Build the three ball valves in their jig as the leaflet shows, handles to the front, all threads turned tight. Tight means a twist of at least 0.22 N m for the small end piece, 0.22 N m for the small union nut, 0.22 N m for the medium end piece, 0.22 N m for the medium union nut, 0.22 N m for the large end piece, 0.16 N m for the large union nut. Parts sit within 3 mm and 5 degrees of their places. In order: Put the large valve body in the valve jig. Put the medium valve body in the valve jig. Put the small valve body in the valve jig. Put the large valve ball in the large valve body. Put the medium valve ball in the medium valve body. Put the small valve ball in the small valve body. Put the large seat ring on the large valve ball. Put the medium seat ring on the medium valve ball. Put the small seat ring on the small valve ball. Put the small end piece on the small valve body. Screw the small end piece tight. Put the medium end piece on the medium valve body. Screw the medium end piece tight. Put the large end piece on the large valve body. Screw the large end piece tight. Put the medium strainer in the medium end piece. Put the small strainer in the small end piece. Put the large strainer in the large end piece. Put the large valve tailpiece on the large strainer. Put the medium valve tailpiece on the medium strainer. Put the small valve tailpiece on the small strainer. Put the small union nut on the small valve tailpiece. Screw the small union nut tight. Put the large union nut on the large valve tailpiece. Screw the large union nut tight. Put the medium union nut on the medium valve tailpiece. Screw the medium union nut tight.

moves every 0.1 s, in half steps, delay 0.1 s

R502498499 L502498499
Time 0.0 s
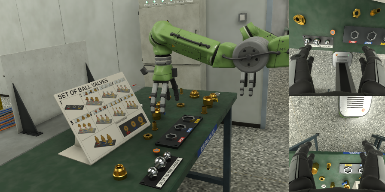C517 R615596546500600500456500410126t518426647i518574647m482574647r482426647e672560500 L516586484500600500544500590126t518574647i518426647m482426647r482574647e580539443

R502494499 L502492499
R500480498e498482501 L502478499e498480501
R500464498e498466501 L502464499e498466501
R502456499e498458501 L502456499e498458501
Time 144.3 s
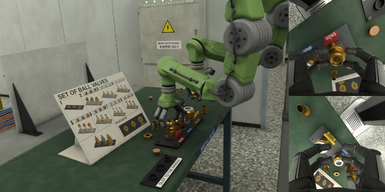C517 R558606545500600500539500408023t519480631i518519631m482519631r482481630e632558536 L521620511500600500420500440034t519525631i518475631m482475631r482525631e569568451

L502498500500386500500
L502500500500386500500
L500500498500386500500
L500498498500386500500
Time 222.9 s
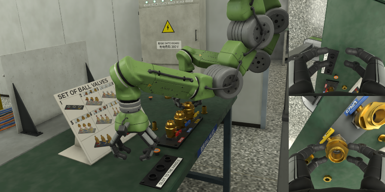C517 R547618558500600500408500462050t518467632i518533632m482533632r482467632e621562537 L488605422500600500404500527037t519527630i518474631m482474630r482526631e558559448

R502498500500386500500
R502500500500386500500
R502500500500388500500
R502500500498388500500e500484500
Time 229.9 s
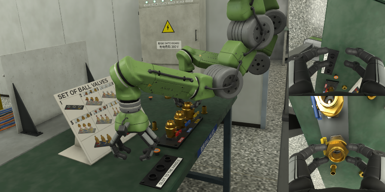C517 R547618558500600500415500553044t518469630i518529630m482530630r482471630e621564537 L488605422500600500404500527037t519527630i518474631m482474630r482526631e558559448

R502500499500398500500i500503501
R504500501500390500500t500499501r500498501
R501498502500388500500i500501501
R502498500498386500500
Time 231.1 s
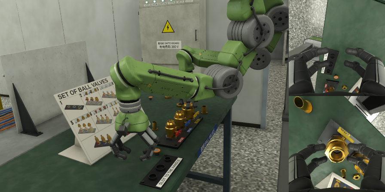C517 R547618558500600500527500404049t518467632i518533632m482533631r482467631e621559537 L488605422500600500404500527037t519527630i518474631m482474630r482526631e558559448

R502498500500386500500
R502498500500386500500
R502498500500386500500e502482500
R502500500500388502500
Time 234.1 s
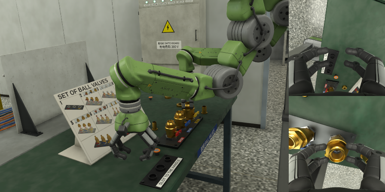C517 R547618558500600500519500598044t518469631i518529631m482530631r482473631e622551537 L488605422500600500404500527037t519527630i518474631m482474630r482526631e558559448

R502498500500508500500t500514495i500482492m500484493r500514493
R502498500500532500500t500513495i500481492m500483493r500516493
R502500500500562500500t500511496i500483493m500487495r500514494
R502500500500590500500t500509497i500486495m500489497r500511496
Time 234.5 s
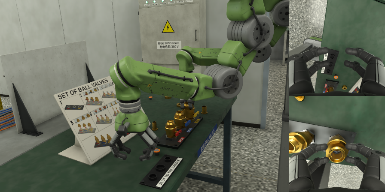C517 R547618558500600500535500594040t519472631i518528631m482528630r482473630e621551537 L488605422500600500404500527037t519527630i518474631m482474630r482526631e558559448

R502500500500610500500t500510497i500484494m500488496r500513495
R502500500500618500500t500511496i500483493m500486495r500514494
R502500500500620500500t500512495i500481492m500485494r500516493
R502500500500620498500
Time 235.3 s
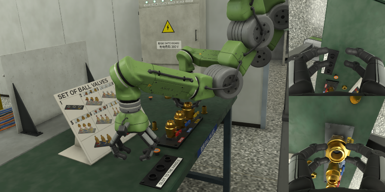C517 R547618558500600500590501456039t519472631i518527631m482527630r482473630e622556537 L488605422500600500404500527037t519527630i518474631m482474630r482526631e558559448

R502500500500580500500
R502500500500566500500
R502500500500560500500e498498501
R502500500500558500500
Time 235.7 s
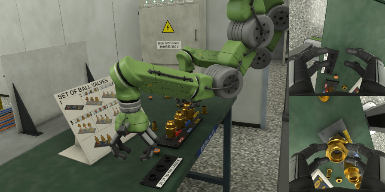C517 R547618558500600500556501417039t519472631i518527631m482527630r482473630e622558537 L488605422500600500404500527037t519527630i518474631m482474630r482526631e558559448

R502500500500556500500
R502500500500556500500
R502500500500556500500
R502500500500558500500
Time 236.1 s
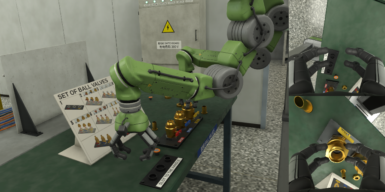C517 R547618558500600501512500401039t519472631i518527631m482527630r482473630e621558537 L488605422500600500404500527037t519527630i518474631m482474630r482526631e558559448

R502500500500558500500
R502500500500556500500t499511495i500483492m500487495r500514494
R502500500500556500500t499509497i500486494m500490497r500511496
R502500500500558502500
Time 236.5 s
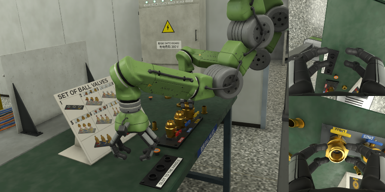C517 R547618558501600500470500404039t519472631i518527631m482528630r482473630e621560537 L488605422500600500404500527037t519527630i518474631m482474630r482526631e558559448

R502500500500558502500t500509496
R502500500500556500500t500511496i500484493m500488496r500512495
R502500500500554500500t500512495i500482492m500486495r500514494
R502500500500542500500t500513494i500481491m500485494r500515493
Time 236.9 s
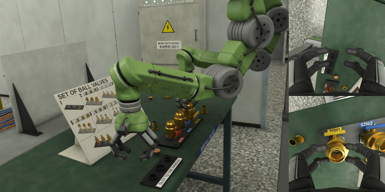C517 R547618558500600500435500424040t518472631i518527631m482528630r482473630e621561537 L488605422500600500404500527037t519527630i518474631m482474630r482526631e558559448

R502500500500530500500
R502500500500494500500
hold
hold
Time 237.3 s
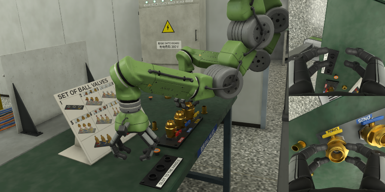C517 R547618558500600500429500430039t518472631i518527631m482528630r482473630e621561537 L488605422500600500404500527037t519527630i518474631m482474630r482526631e558559448

hold
hold
R502496500500502502500t500509496i500485494m500490497r500511496
R502494500500506502500
R502494500500508500500t500510496i500485493m500489496
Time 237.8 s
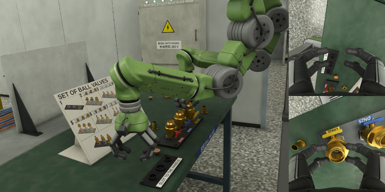C517 R547618558500600500428500431039t518472631i518527631m482528631r482473630e621561537 L488605422500600500404500527037t519527630i518474631m482474630r482526631e558559448

R502494500500508500500t500511495i500483492m500487495r500513495
R502494500500510502500t500512494i500482491m500486494r500515494
R502494500501510502500i500481490m500485494
R502494500500510500500i500481491
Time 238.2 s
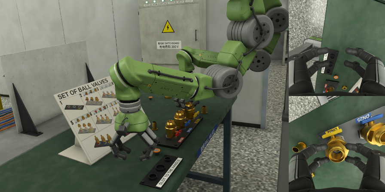C517 R547618558500600500424500435039t518472631i518527631m482528631r482473631e621561537 L488605422500600500404500527037t519527630i518474631m482474630r482526631e558559448

R502500500500500500500
hold
hold
hold
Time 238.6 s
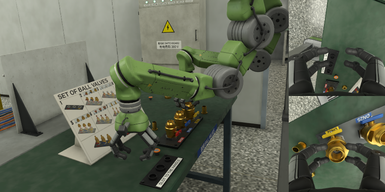C517 R547618558500600500424500435039t519472631i518527631m482528631r482473631e621561537 L488605422500600500404500527037t519527630i518474631m482474630r482526631e558559448

hold
R502496500t500510496i500484493m500488496r500512495
R502494500t500504499i500494498m500495499r500505499
R502492500t500499500i500501500m500501500r500499500
R502488500
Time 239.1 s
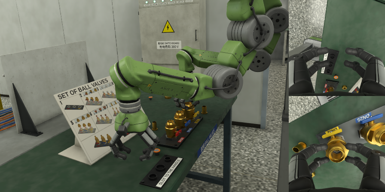C517 R547618558500600500424500435039t519472631i518528631m482528631r482473631e621561537 L488605422500600500404500527037t519527630i518474631m482474630r482526631e558559448

R502470500t500498500i500502500m500502500r500498500
R503454497498500500500t500497500i500503500m500503500r500497500
R492448482t500495502i500506502m500505503r500494502
R478452464i500505503m500505503r500494503
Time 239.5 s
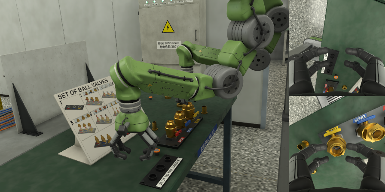C517 R547611557500600500424499435044t519469631i518530631m482530631r482471631e621560537 L488605422500600500404500527037t519527630i518474631m482474630r482526631e558559448

R458460436i500504502
R444466410
R438478396500498500500
R434488393
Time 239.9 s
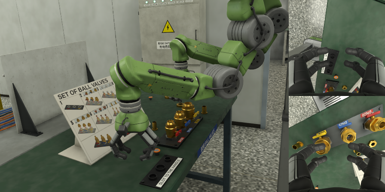C517 R537603542500600500424500435052t519466633i518534634m482534634r482466634e614558539 L488605422500600500404500527037t519527630i518474631m482474630r482526631e558559448

R434498393
R434504393498498501500
R434514393
R436522393498498501500
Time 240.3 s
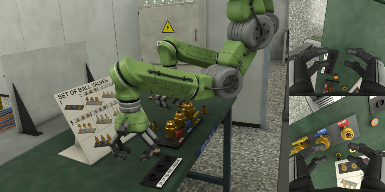C517 R523603520500600501425501434052t519466633i518535634m482534634r482466634e598558535 L488605422500600500404500527037t519527630i518474631m482474630r482526631e558559448

R438530396
R439538398
R443550405498498501500
R451558417
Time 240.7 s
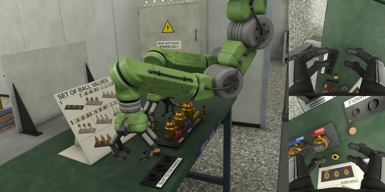C517 R509610498501600501425501433052t519466633i518535634m482534634r482466634e582556526 L488605422500600500404500527037t519527630i518474631m482474630r482526631e558559448

R464554439
R477544461
R490526483
hold
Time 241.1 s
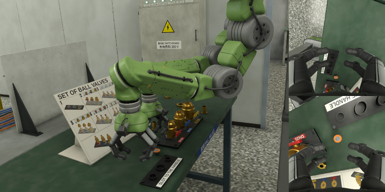C517 R502621486501600501426501433052t519466633i518535634m482534634r482466634e572552518 L488605422500600500404500527037t519527630i518474631m482474630r482526631e559559448

hold
hold
R501516502500500502500t500503498i500497497m500497497r500503497
R501534502t500506497i500495497m500495497r500505497
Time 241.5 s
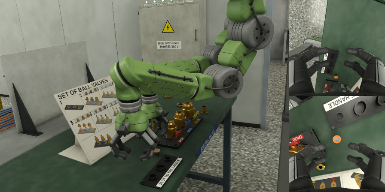C517 R501622486500600500426500433052t519466633i518535634m482534634r482466634e571552518 L488605422500600500404500527037t519527630i518474631m482474630r482526631e559559448

R501546502500502502500i500495497
R501548502t500502499i500496499m500496499r500504499
R504542501
R504530501t500501500
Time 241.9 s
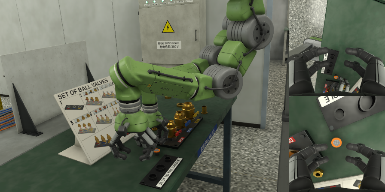C517 R501632486500600500425500434042t519471631i518529631m482529631r482471631e571552518 L488605422500600500404500527037t519527630i518474631m482474630r482526631e558559448

R502512500t500501500
hold
R502498500
hold
Rt500502500i500497500m500497500r500503500
Rt500508500i500492500m500491500r500509500
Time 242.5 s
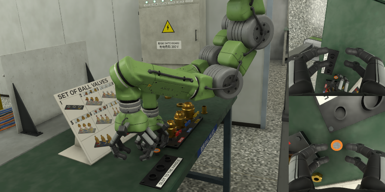C517 R501634486499600500425499434040t519472631i518528631m482528631r482472631e570552518 L488605422500600500404500527037t519527630i518474631m482474630r482526631e559559448

R502498500500498498500t500511500i500488500m500488500r500512500
Rt500510500m500493500r500505500
R502498500500500500500i500495500m500494500r500506500
Rt500495499i500498499m500499499r500502499
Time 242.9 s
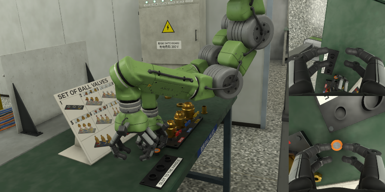C517 R501634486500600500426500433023t519481631i518520631m482519631r482481631e569552517 L488605422500600500404500527037t519527630i518474631m482474630r482526631e559559448

Rt500497498i500495497m500496498r500505498
hold
Rt500502499i500494498m500495498r500505498
Rt500504499m500496499r500504499
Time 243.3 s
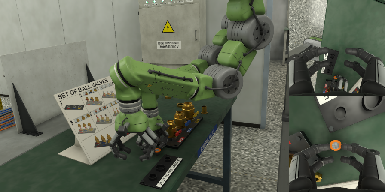C517 R501635486500600500426500433023t519478630i518517629m482515629r482485630e569552517 L488605422500600500404500527037t519527630i518474631m482474630r482526631e559559448

R502496500
R504494501i500495499m500498500r500502500
R504492501
R502486500
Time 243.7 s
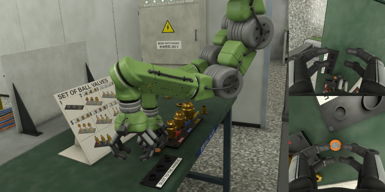C517 R501634486500600500426500433022t519478631i518516630m482512628r482489629e570552517 L488605422500600500404500527037t519527630i518474631m482474630r482526631e559559448

R501478502
R505458505
R510438511
R516414525
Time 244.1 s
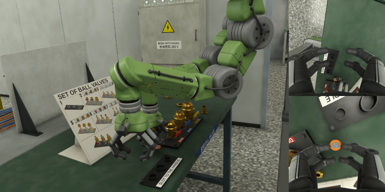C517 R501629486500600500426500433022t519478631i518516631m482511629r482489629e571553518 L488605422500600500404500527037t519527630i518474631m482474630r482526631e559559448

R526400544
R538402563t500503499
R548416578
R555436592
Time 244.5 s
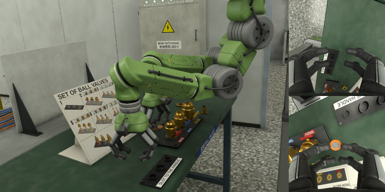C517 R506610495499600499426499433022t519478631i518516631m482511629r482489629e578555524 L488605422500600500404500527037t519527630i518474631m482474630r482526631e558559448

R559456601e559498544
R561478608
R563496611i500496498m500501501r500499501
R562516604
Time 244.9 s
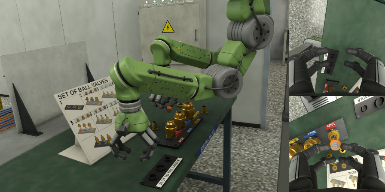C517 R518600515499600499426498433022t519478631i518516631m482511629r482489629e592556533 L488605422500600500404500527037t519527630i518474631m482474630r482526631e558559448

R559532595
R544538573t500502499
R529536549
R515522522
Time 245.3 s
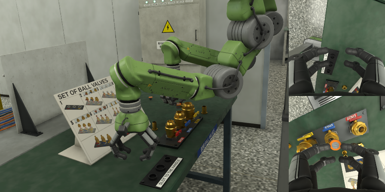C517 R529605534499600499426499433022t519478631i518516631m482512629r482489630e605559538 L488605422500600500404500527037t519527630i518474631m482474630r482526631e558559448

R506508508
hold
hold
R502500499
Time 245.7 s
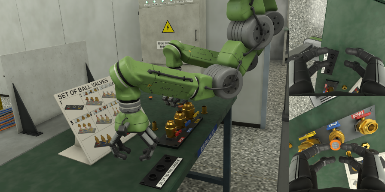C517 R531608537500600500426500433022t519478631i518516631m482512629r482489630e607560538 L488605422500600500404500527037t519527630i518474631m482474630r482526631e558559448

R500502498
R499504498
R499504498
R500508498
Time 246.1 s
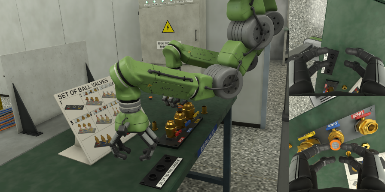C517 R531609537500600500426500433022t519478631i518516631m482512629r482489630e606560538 L488605422500600500404500527037t519527630i518474631m482474630r482526631e558559448

R504512501
R504512501
R504512501
R502514500
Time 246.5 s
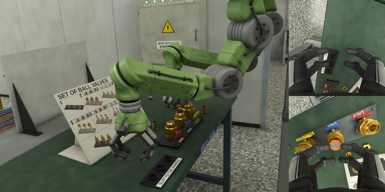C517 R530611537500600500426500433022t519478631i518516631m482512629r482489630e607561538 L488605422500600500404500527037t519527630i518474631m482474630r482526631e558559448

R502514500
R502512500
R504512499
hold
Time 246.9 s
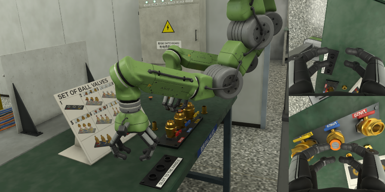C517 R530614537500600500426500433022t519478631i518516631m482512629r482489630e607562538 L488605422500600500404500527037t519527630i518474631m482474630r482526631e558559448

hold
R502500500
Rt500503499
Rt500502499 L502494499
Rt500501500i500499500 L506472485500496500500
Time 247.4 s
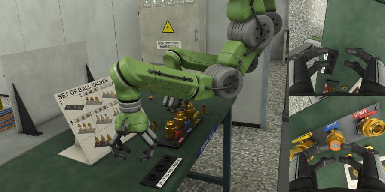C517 R530615537500600500426500433022t519478631i518516631m482512629r482489630e607562538 L488605422500600500404500527037t519527630i518474631m482474630r482526631e558559448

Rt500499500i500501500 L511452466500490500500
R502498500t500498500i500502500m500502500r500498500 L518436436500480500500
R502496500t500497500i500503500m500503500r500497500 L526430412500472500500e484456475
R502488500t500497500i500503500m500504500r500496500 L530436390500466500500e481442468
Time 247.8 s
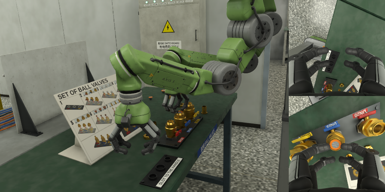C517 R530615537500600500426500433024t519477631i518517631m482512630r482488630e607562538 L490595412500600500401500516037t519527630i518474631m482474630r482526631e556556446

R504478501t500495500i500507500m500511501r500489501 L534450381500462500500e479444460
R504466501t500494500i500510500m500513501r500486501 L534464374498460500500
R502460500t500497500m500512501 L535476371498460500500
R500462498 L534486372498464500500
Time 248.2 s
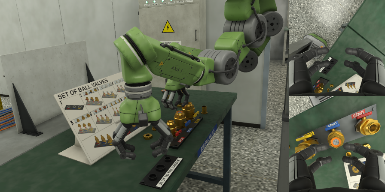C517 R531609537500600500426500433038t519471631i518525631m482523630r482477631e607561538 L496585387500600501401500489037t519527630i518474631m482474630r482526631e552545438

R502470499 L532496380498470500500
R502482500 L527502402498478500500
L520504431498486500500
R503500503500502500500 L511502466
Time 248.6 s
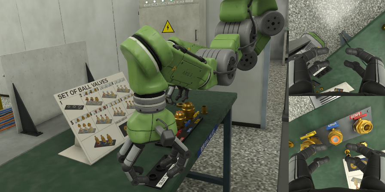C517 R530604536500600500426500433041t519471631i518528631m482528631r482472631e606559538 L502585363500600501405500469037t519527630i518474631m482474630r482526631e547542424

L504500491
hold
hold
hold
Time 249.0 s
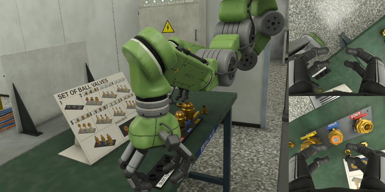C517 R531604537500600500425500434041t519471631i518528631m482528631r482472631e606559538 L503585361500600501405500468037t519527630i518474631m482474630r482526631e546542421

hold
L502500500
L503502503
hold
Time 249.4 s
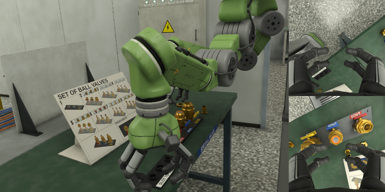C517 R530604536500600500425500434041t519471631i518528631m482528631r482472631e606559538 L503585361500600500405500468037t519527630i518474631m482474630r482526631e546542421

hold
hold
L502498500500498500500
B501498500
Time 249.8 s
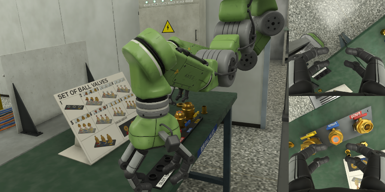C517 R530604537500600500425500434041t519471631i518528631m482528631r482472631e606559538 L503585361500600500405500468037t519527630i518474631m482474630r482526631e546542421

B505492500
B512481500
B519470500
B525460501
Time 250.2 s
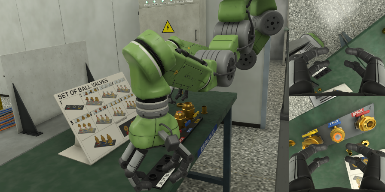C517 R530604541500600501425500434041t519471631i518528631m482528631r482472631e606559542 L503586365500600501406500467037t519527630i518474631m482474630r482526631e546542426

B530452501
B533447500
B534445500
B534447500
